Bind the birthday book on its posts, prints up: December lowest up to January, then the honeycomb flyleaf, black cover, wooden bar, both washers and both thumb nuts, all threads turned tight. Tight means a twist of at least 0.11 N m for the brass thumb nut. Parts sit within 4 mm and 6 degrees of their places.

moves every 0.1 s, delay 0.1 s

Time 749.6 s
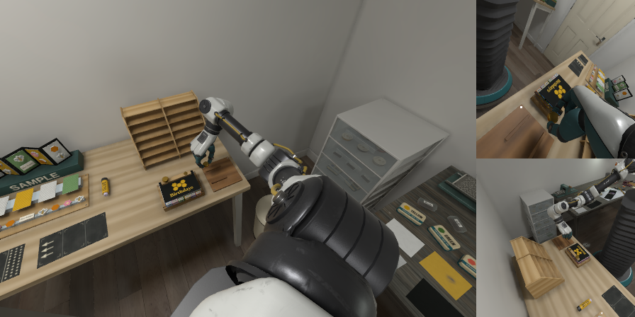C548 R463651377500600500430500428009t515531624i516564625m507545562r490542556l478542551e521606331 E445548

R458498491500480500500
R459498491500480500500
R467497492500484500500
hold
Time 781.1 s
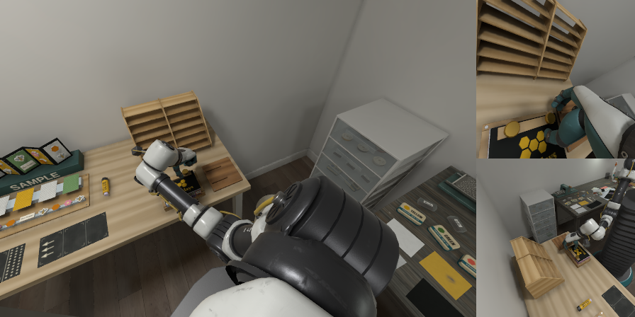C548 R446655374500600500509500600036t515520624i523572625m506571625r490541566l478540559e498628293 E445548

R500500499500475500500t500503500i500497500m500497500
R500501499500474501500t500499500i500499500m500499500
R500500499500475501500t501505499i500497499m500496499r500500499l501500499
R501501499500475500500t500501500i500499500m500499500r500499500l500499500
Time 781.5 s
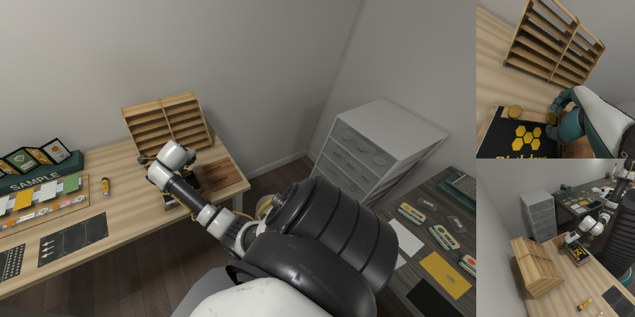C548 R446656374500600500478500598031t515523624i523570625m506569625r490541566l478540559e507629295 E445548

R500501499500475500500t501507499i500497500m500497500r500500499l500500499
R500501499500475500500t501511497i500494499m500496498r500500497l500500497
R500500499500475500500t500499500i500501500m500502500r500500501l500500501
R500500499500474501500
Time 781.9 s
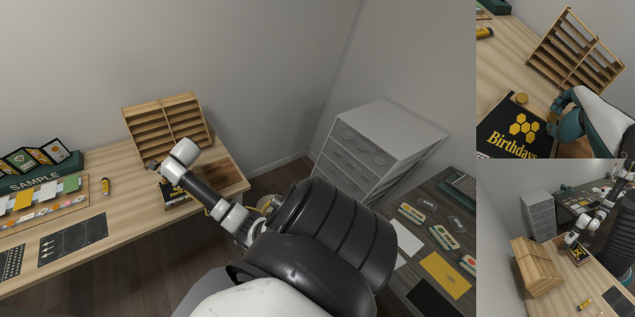C548 R446657374501600500447500585019t516531623i524565625m506565624r490540564l479539557e515629300 E445548

R500500499500474501500t499494502l500500502
R500499499500475500500
R500498499500475500500t500499500
R500498499500475500500
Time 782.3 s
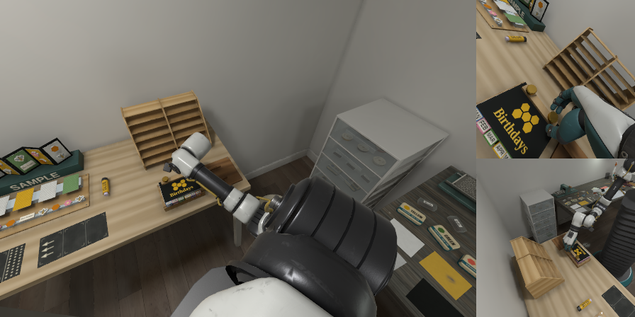C548 R446658374501600500421500561029t515524625i523569625m506569625r490540566l478539560e521626306 E445548

R500499499500475500500
R500499500500475500500
R500498500500477501500
R500498499500485501500
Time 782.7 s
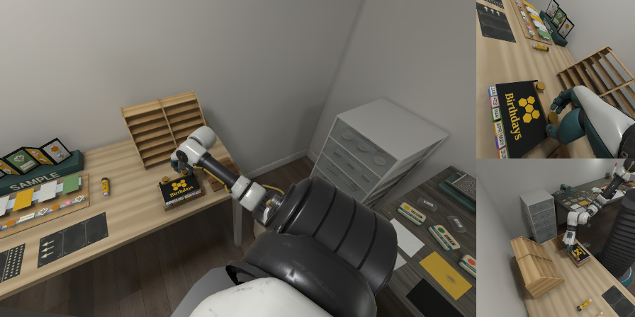C548 R446658374501600500405501531029t515525624i523569625m506569625r490540566l478539560e524622313 E445548

hold
hold
R500498499
Rt500501500
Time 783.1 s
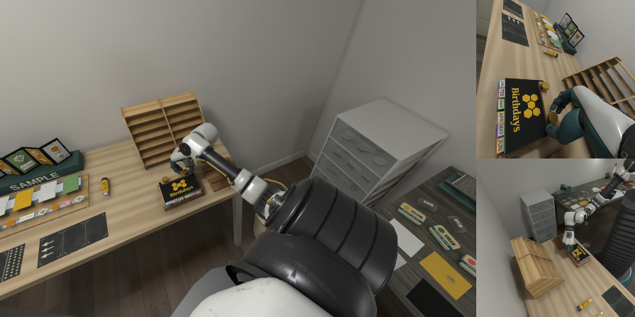C548 R446658374500600500403500522029t515525624i523569625m506569625r490540566l478539560e525621314 E445548

Rt500504500i500496500m500496500
R500499499500501500500
R500498499500502499500t500504500i500496500m500496500
R499498498500504500500t500504500i500496500m500496500
R499498498500508500500i500501500m500496500
